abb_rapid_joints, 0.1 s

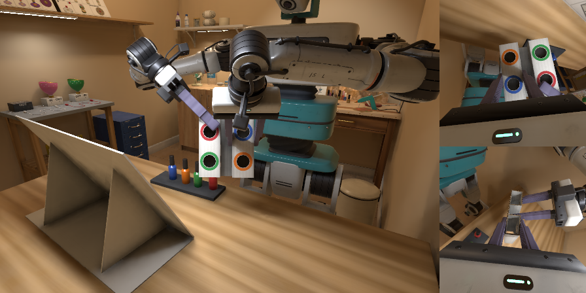R joints 60 61 -50 114 118 -74 -77, 391 -113 235, -8 75 -65, 84 40 36, 34. L joints 85 10 -81 70 123 -99 -90, 377 -38 204, -58 -27 -77, 43 -90 -1, 52. Torso joints 367. Camera 934 194 413, -83 -44 -35, -47 88 0
T_ROB_R: MoveAbsJ [59.7,60.6,-50.4,113.8,118.1,-73.5,-77.3], vmax, fine, tool0;
T_ROB_R: g_MoveTo 34.2;
T_ROB_L: MoveAbsJ [85.4,10.2,-80.5,70.1,123.2,-99.0,-89.6], vmax, fine, tool0;
T_ROB_L: g_MoveTo 51.7;
Set_torso [366.9];

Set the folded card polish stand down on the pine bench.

T_ROB_R: MoveAbsJ [59.8,60.7,-50.3,113.8,118.2,-73.6,-77.4], vmax, fine, tool0;
T_ROB_R: g_MoveTo 56.2;
T_ROB_L: MoveAbsJ [85.4,10.3,-80.5,70.2,123.1,-99.1,-89.8], vmax, fine, tool0;
T_ROB_L: g_MoveTo 42.8;
